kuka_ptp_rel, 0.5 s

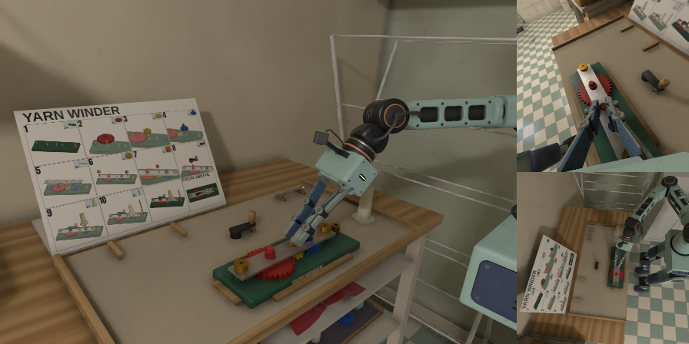R joints 76 96 80 135 92 -49 -21, 399 119 77, 16 62 -77, 97 -25 0, 15. Torso joints 422. Base. Camera -2 589 416, 70 -63 -34, -66 -75 4

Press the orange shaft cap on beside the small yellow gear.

PTP_REL {A1 -0.11, A2 0.87, A3 -1.06, A4 -0.37, A5 -1.21, A6 0.12, A7 -0.16}
GRIP(8.4)
